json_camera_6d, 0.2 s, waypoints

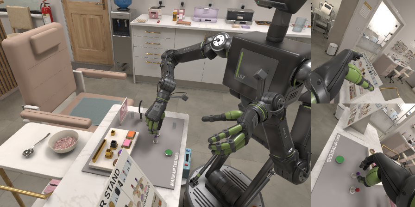R 5 127 977, -5 86 51, -53 41 -74, 26, tips 15 26 124, 24 67 125, 6 67 125, -10 40 66, -21 39 59. L 143 69 546, -96 21 17, 7 -41 91, 96, tips 15 12 123, 21 -106 124, 4 -106 125, -13 -107 122, -28 -104 102. Base. Camera 738, 2 -83 -56
{"right": {"position": [0.005, 0.127, 0.977], "rotation": [0.848, 0.308, -0.431, -0.527, 0.413, -0.742], "gripper": 0.026, "thumb": [0.015, 0.026, 0.124], "index": [0.024, 0.067, 0.125], "middle": [0.006, 0.067, 0.125], "ring": [-0.010, 0.040, 0.066], "little": [-0.021, 0.039, 0.059]}, "left": {"position": [0.143, 0.069, 0.546], "rotation": [-0.260, -0.889, -0.378, 0.067, -0.407, 0.911], "gripper": 0.096, "thumb": [0.015, 0.012, 0.123], "index": [0.021, -0.106, 0.124], "middle": [0.004, -0.106, 0.125], "ring": [-0.013, -0.107, 0.122], "little": [-0.028, -0.104, 0.102]}, "base": [0.000, 0.000, 0.000]}

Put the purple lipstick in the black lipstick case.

{"right": {"position": [0.004, 0.133, 0.980], "rotation": [0.848, 0.311, -0.429, -0.528, 0.424, -0.736], "gripper": 0.026, "thumb": [0.015, 0.026, 0.124], "index": [0.023, 0.067, 0.125], "middle": [0.006, 0.066, 0.125], "ring": [-0.010, 0.040, 0.066], "little": [-0.021, 0.039, 0.059]}, "left": {"position": [0.143, 0.069, 0.546], "rotation": [-0.259, -0.889, -0.378, 0.067, -0.407, 0.911], "gripper": 0.096, "thumb": [0.015, 0.012, 0.123], "index": [0.021, -0.106, 0.124], "middle": [0.004, -0.106, 0.125], "ring": [-0.013, -0.107, 0.122], "little": [-0.028, -0.104, 0.102]}, "base": [0.000, 0.000, 0.000]}
